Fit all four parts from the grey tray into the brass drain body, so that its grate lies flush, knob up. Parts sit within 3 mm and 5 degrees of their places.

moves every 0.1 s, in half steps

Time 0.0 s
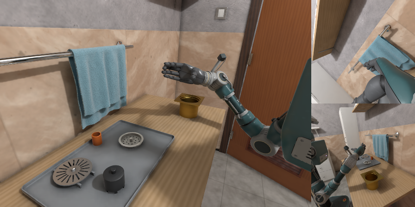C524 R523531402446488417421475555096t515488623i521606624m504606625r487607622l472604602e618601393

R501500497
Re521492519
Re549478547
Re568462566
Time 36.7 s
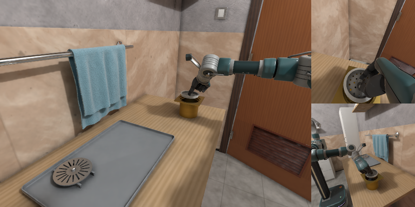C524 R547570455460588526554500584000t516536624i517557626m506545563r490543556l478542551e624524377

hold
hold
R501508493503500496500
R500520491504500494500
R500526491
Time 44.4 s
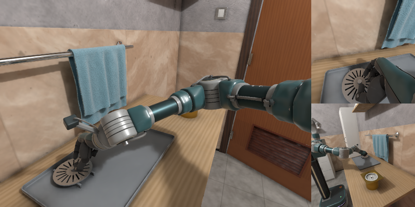C524 R441591346452585476453499588012t518527606i517566607m506543574r490540566l479539559e548543377

hold
hold
R502498499
hold
R502500499
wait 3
R493506495
R486514494502500499500
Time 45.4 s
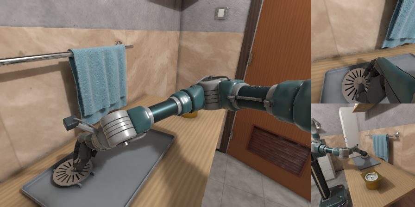C524 R440592346452585476454499589012t518527606i517566607m506543574r490540566l479539559e548544376

R485522492
R492524493
R498526496
R499522498
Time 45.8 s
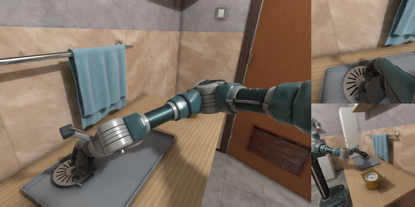C524 R438597346453585477453498589012t518527606i517566607m506543574r490540566l479539559e545546375

R499514498
R501506497
hold
Rt499502501i500498501
Rt499504501i500496501
hold
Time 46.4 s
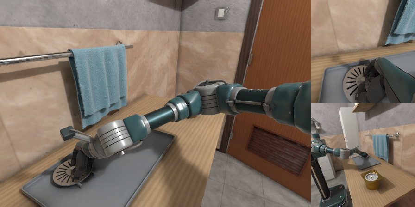C524 R438597346452585477453498588010t518529606i518565608m506543574r490540566l479539559e545547374

Rt499504500i500495500
Ri500495500
Ri500495500
Rt499502500i500495500
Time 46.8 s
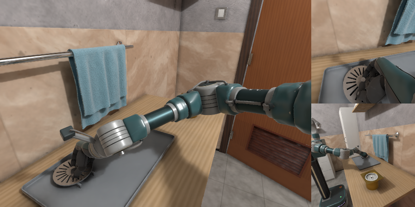C524 R438597346452585477454498589003t518533606i518559608m506543574r490540566l479539559e545547374

Rt499503500i500501500
Rt500500499i501498499
Rt500504498i501494497m500500497r500501498l500501498
Rt501507496i502490495r500500497l501500497
Rm500500497r500500497l501501497
Rt500509496i501490495m500500497r500500497l501501498
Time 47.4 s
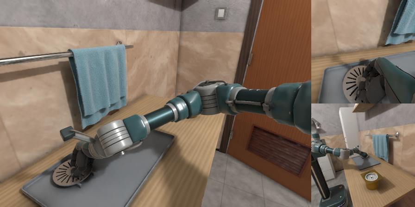C524 R438598346452585477454498589002t519534605i519558607m506543571r490540563l479540556e545547374

R502500495m500500497r500500497l501500498
R503492496m500500497r500500497l500500498
R504476498i502490495m500500497r500500497l500500498
R506456504500504500500t500508497i502491496m500500497r500500497l500500498
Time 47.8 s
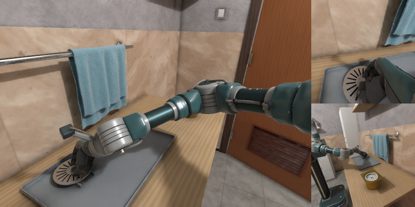C524 R439595346453585477454498589002t518534606i518558608m507544567r490540560l479540554e545546375

R525442523500510500500t501509496i502490495m500500497l500501498
R548438545500516500500i502490494m500500497r500501498l500501498
R567444565500520500500t501509495
R575452572500522500500m500501498l500501499
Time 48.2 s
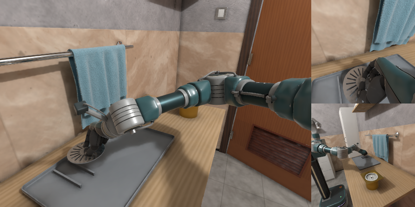C524 R449584356450585482464498593002t518534606i518558609m507544564r491541557l479541552e553540380

R579462576500522500500r499501499l500501499
R580466578502522499500
R580470578502522499500e581476522
R580470578500522500500r500501499e580476515
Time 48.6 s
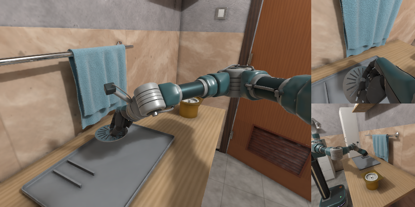C524 R465577373448585491480498598003t518534606i518558609m507545563r490541557l478542551e570536385

R580474578499522498500e582478512
R581476580500522500500e582478507
R581480580500522500500
R583480579500524500500
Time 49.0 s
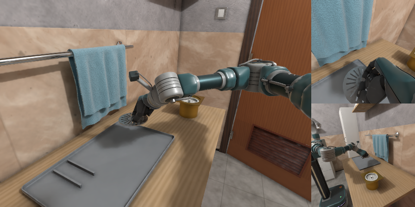C524 R482573390447585499495499600003t518534606i518558609m507545563r490542556l478542551e587532387

R580478578502524499500
R582482577501522497500
R581484580499522498500
R582484582500522500500
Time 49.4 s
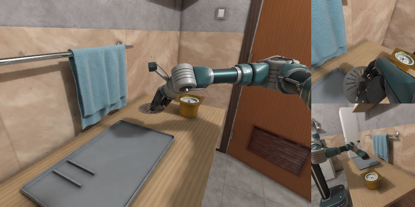C524 R499570407448585507511499599003t518534606i518558609m507545563r490542556l478542551e602529385

R581486580500522500500
R583488579502522499500
R583490579502524499500
R583492579502524499500
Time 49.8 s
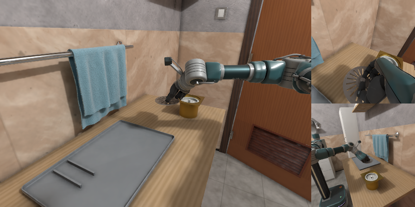C524 R516568425450585515527499596003t518534606i518558609m507545563r490542556l478542551e614527382

R581494580500522500500
R582496582500522500500
R582498582500522500500
R580502578502522499500
